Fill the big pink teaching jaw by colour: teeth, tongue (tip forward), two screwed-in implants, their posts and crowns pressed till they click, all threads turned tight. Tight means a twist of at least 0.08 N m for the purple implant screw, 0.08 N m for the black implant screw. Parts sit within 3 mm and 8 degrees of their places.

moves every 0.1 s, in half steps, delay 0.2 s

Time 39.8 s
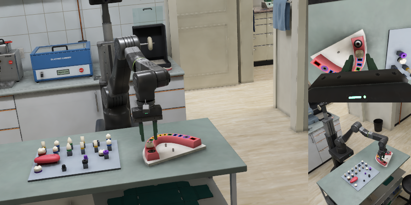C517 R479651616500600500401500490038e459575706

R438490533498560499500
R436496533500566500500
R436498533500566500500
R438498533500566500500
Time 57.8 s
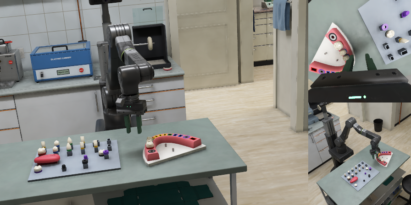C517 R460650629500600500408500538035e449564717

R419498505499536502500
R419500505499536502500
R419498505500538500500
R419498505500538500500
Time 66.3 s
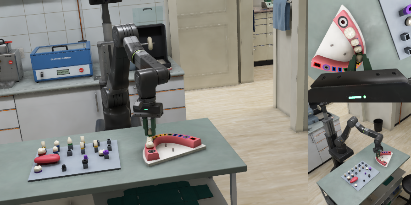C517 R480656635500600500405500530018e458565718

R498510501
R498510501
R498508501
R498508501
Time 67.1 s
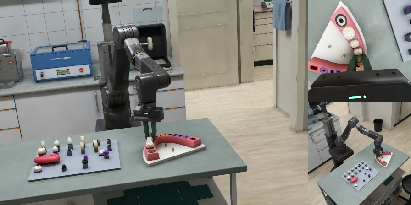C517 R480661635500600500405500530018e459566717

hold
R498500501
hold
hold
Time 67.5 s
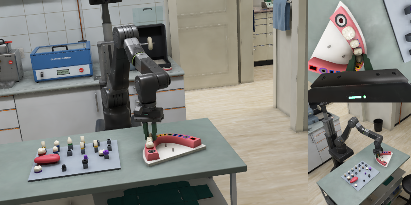C517 R480661635500600500405500530028e458566717

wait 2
R499482502
R499464502
R497452503500502500500
R491450503500504500503
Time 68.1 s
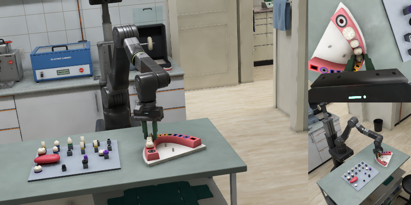C517 R480657635500600500405500530028e458565719

R466466502500516500500
R439484500500528500500
R416494502500542500500
R401496503500552500500
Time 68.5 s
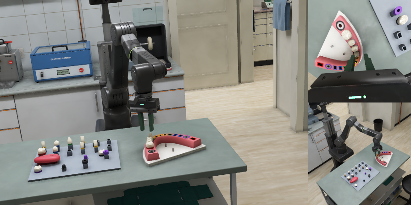C517 R473650635500600499409500541031e454563721

R394496504500556500500
R393498503500556500500
R393500503500556500500
R397500502500556500500
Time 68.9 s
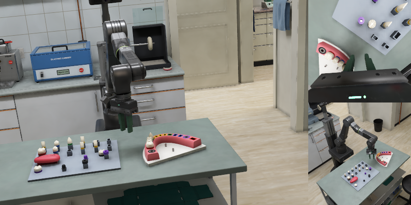C517 R451650635500600500433500575031e445560722

R405504503500556500500
R418508502499554502500
R436512504501544502500
R455516503500532500500
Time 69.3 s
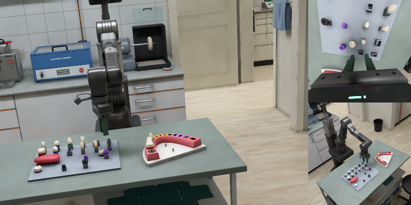C517 R430651635500600500471500596031e436559722

R474516503500518500500
R489514503
hold
hold
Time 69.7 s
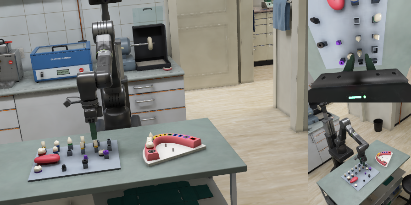C517 R423655635500600500486500599031e434560720

hold
hold
hold
R502500501
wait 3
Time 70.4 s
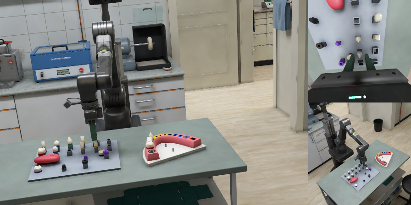C517 R423655635500600500486500599031e434560720

R501508502500502500500
R501522502
R501532502
R499534502
R499528502
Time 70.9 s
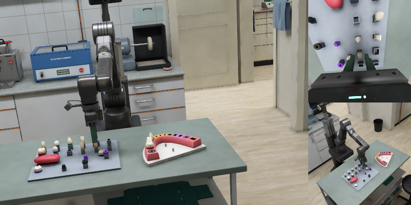C517 R424659635500600500487500599031e434561718

R499516502
hold
R501500502
R501500502500500500469
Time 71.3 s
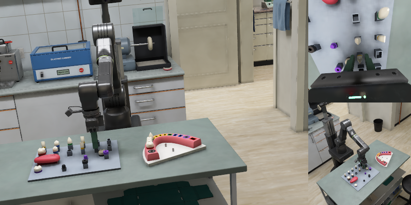C517 R423664635500600500487500599031e434562717

hold
R499498502
hold
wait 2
R499496502
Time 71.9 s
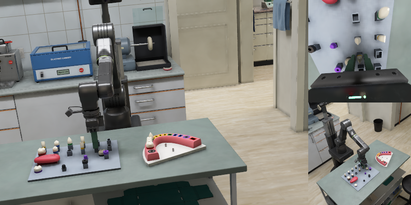C517 R423664635500600500486500599015e434562717

R499484502
R501466502
R502442501498498499500
R506426502500494500500
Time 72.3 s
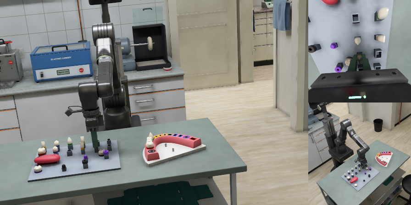C517 R423662635500600501487499599015e434561718

R524426505500484500500
R549434504500474500500
R571454507500468500500
R585476509500464500500
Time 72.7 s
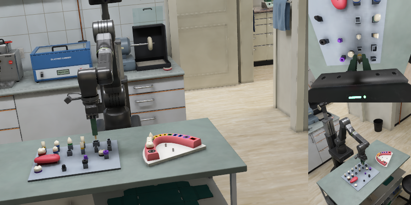C517 R427647636500600500478500598015e436558724

R589490508500462500500
R592496507500462500500
R592498507500462500500
R591500509500462500500
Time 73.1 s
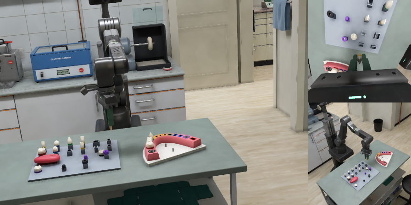C517 R446642637500600500452500588015e443558726

R591500509501462498500
R589500508501462498500
R585504509501464498500
R579510509500470500500
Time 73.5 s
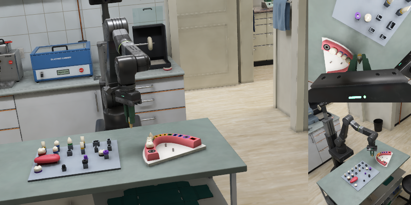C517 R466642638500600500429500570015e451559726

R559522505498480499500
R534534504499488498500
R514540502
R503540503
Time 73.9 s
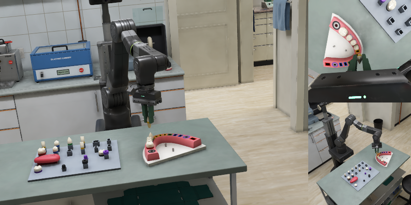C517 R482646640500600500416500554015e457561725

R499530502500500500500
R498518501
R498508501
hold
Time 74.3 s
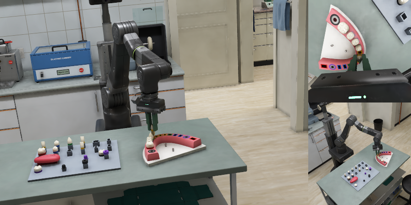C517 R483654640500600500415500553015e458563723

hold
hold
hold
R498498501
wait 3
R498500501
R498502501
R497504503500502500500
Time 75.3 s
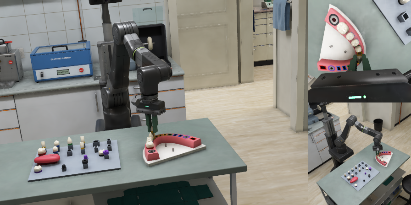C517 R483655639500600500415500553015e458563723

R499506504
R499508502
R499510502
R498510501
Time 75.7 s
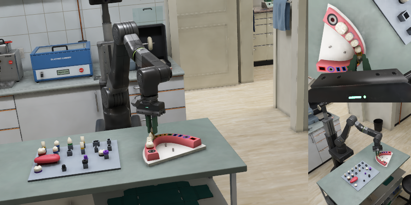C517 R483656640500600500416500554015e458563722

R498508501
R498508501
R499508502
R499508502
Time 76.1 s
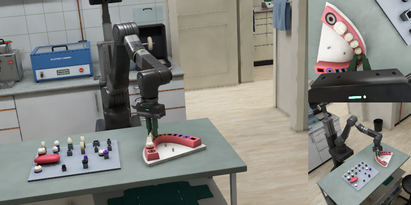C517 R482659640500600500416500554015e458564721

R498508501
R498508501
hold
R499500502500500500510
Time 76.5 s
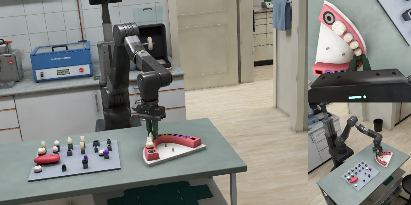C517 R482661639500600500416500554015e459564721

hold
hold
hold
hold
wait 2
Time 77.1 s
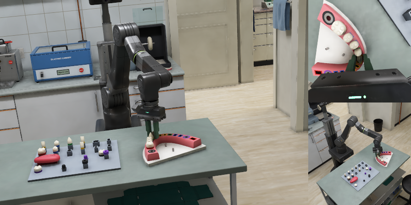C517 R483661639500600500416500554025e459564721

hold
R498480501
R498462501
R495448503
R487446500500504500507
R461458499500512500500
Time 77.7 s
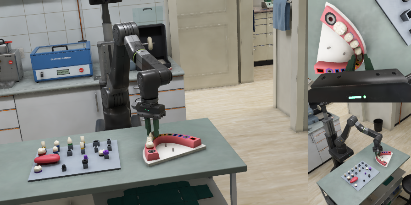C517 R482656640500600500416500554025e458562723

R430474496500520500500
R406488494500528500500
R394494493500534500500
R389498494500536500500
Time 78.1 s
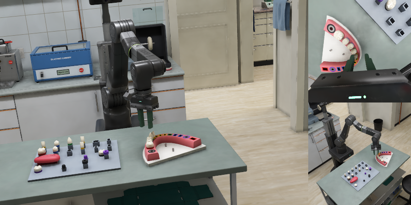C517 R472648639500600500423500563032e451560724

R389498494500536500500
R390498492499536502500
R390498492499536502500
R389500494500536500500
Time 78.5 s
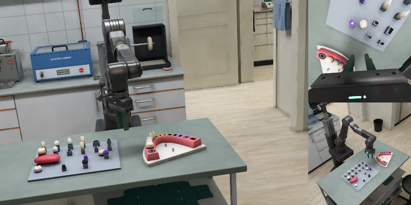C517 R447648637501600500443500582032e442559724

R391502494500536500500
R400506493499534502500
R412512494499532502500
R434520497499528502500
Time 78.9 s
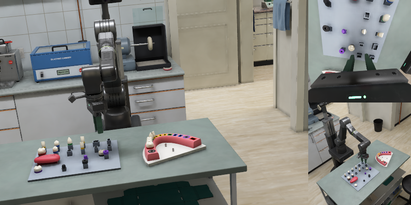C517 R423648635501600500467500595032e433559721

R457524497499522502500
R477522499
R491518502500504500500
hold
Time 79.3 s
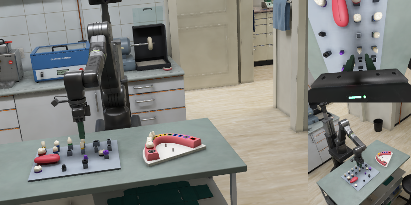C517 R410653634500600500486500599032e429561718

hold
R501498502
hold
hold
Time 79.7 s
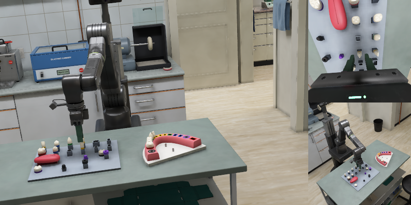C517 R410655634500600500487500599032e429562717

hold
hold
R501498502
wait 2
R504510501
R504524501500498500500
R501534502
R499534502
R499528502
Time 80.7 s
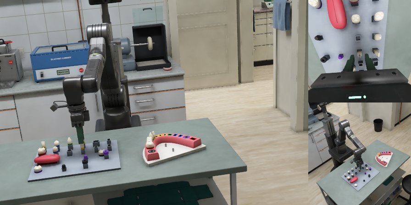C517 R410658634500600500486500599032e429563716

R501518502
R501506502
hold
R500498500500500500468
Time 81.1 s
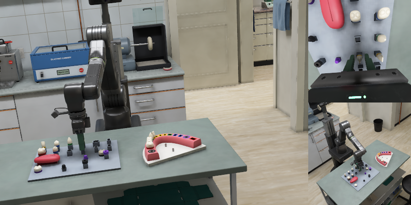C517 R410664634500600500486500599032e429564714

hold
hold
hold
hold
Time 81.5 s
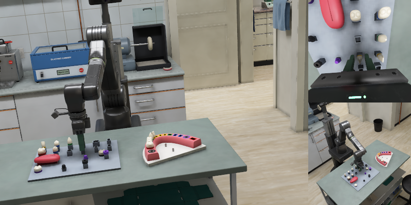C517 R410664633500600500486500599016e429564714

hold
R501496502
R501482502
R501466502
R501442502
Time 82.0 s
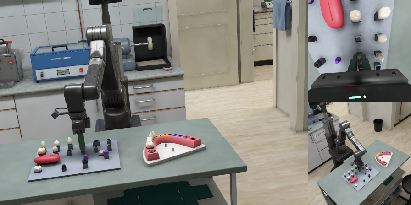C517 R410663633500600500486500599015e429563715

R506426502500496500500
R525424506500490500500
R552434509500486500500
R578456511500484500500
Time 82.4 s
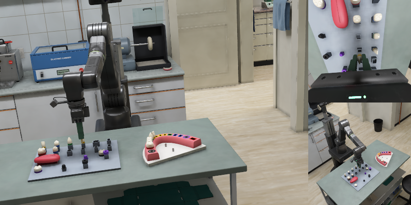C517 R412648634500600500482500598015e430560720

R594476514500480500500
R602490514500478500500
R602496514500480500500
R602500514501480498500
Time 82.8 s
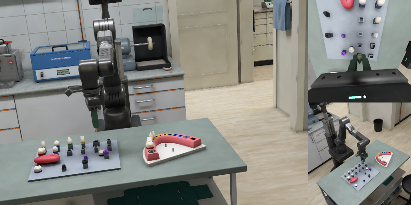C517 R432642636499600500468500595015e437557725

R602498516499480498500
R602498516498480499500
R602498516500480500500
R602500514501480498500
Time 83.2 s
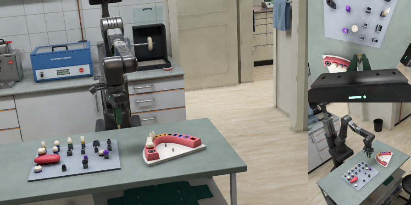C517 R455642639499600499454500589015e445557728

R600500514501480498500
R594504514500480500500
R582510512500482500500
R558522509501488498500
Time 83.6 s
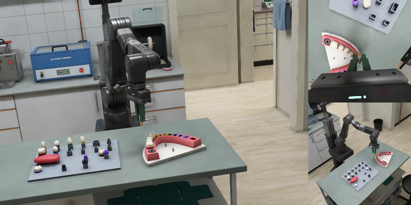C517 R477643642499600500441500581015e454558728

R534536506501494498500
R513542504
R501538502
R498528501
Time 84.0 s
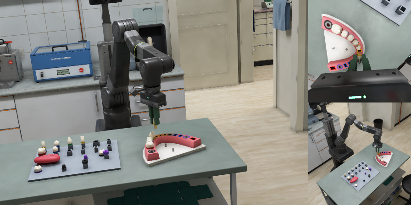C517 R486650643500600500436500577015e458561726

R498520501
hold
hold
hold
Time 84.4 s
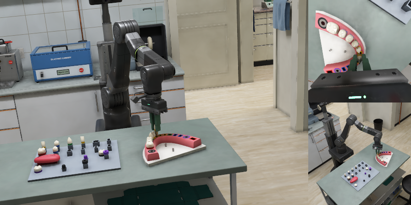C517 R486655643500600500436500577015e459562725

hold
hold
R498498501
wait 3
R498500501
R498502501
R498504501500502500500
R498506501
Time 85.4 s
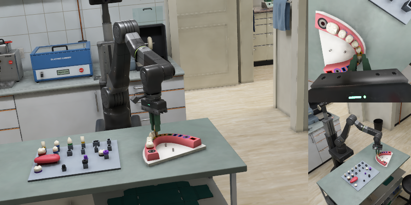C517 R486655643500600500436500577015e459562725

R497508503
R499510504
R499510502
R499510502
